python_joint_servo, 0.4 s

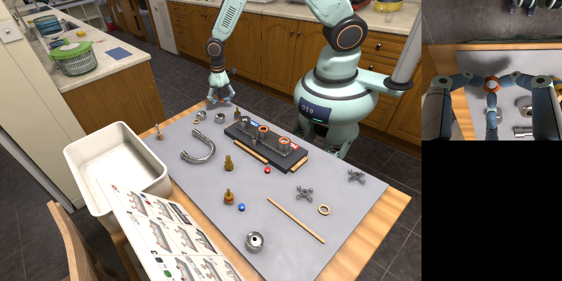R joints 43 35 111 7 30 -108, 336 -322 901, 1 0 -100, 51 86 0, 27, tips 0 -22 132, 19 10 132, -18 11 132. Torso joints 314. Base. Camera 896 406 1472, -41 -63 -66, -77 62 -12
arm.servo_j([0.751, 0.611, 1.940, 0.120, 0.525, -1.888])
arm.gripper.move(0.027)
arm.move_thumb(0.000, -0.022, 0.132)
arm.move_index(0.019, 0.010, 0.132)
arm.move_middle(-0.018, 0.011, 0.132)
torso.move(0.314)
base.move(0.000, 0.000, 0.000)

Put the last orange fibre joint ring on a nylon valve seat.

arm.servo_j([0.609, 0.485, 2.028, 0.094, 0.562, -1.732])
arm.gripper.move(0.012)
arm.move_thumb(0.000, -0.020, 0.131)
arm.move_index(0.014, 0.008, 0.130)
arm.move_middle(-0.014, 0.008, 0.130)
